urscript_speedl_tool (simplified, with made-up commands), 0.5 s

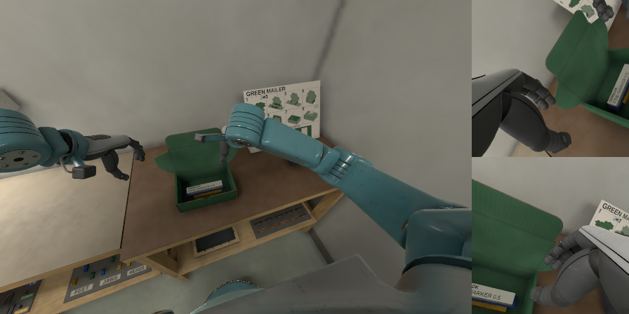R -41 369 359, -24 97 0, 2 0 100, 40, tips 15 19 124, 21 74 126, 4 74 125. L -286 334 277, -1 100 6, -20 5 -98, 51, tips 15 -15 124, 21 -80 125, 4 -82 125. Base. Head -16 47. Camera 585, 0 73 68, 100 0 0

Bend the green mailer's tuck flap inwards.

right: speedl(in_tool([-0.091, 0.153, -0.048, -0.02, 0.66, 0.01]), a=5)
right: rq_move(150)
right: set_thumb([0.000, 0.000, 0.000])
right: set_index([0.000, 0.000, 0.000])
right: set_middle([0.000, 0.000, 0.000])
left: speedl(in_tool([0.115, -0.190, -0.070, 0.09, -0.05, -0.18]), a=5)
left: rq_move(157)
left: set_thumb([0.001, -0.012, -0.003])
left: set_index([0.000, 0.012, -0.001])
left: set_middle([0.000, 0.011, -0.002])
set_base([0.000, 0.000, 0.000])
set_head([0.00, 0.00])
